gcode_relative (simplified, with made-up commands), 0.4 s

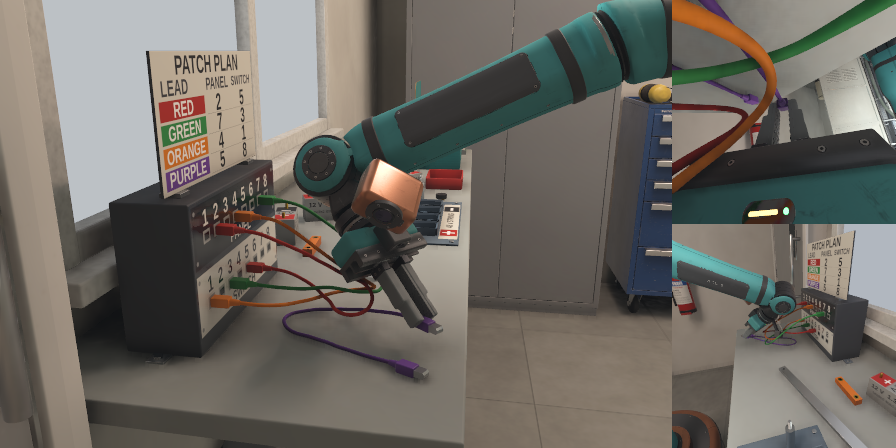R 507 78 45, -53 52 -67, -70 -71 0, 14. Camera 526 750 349, 11 -95 -27, -99 -11 -2

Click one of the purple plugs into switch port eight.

G91 G1 X-3.5 Y-32.9 Z28.7 A-0.1 B0.0 C-12.9 S0.0
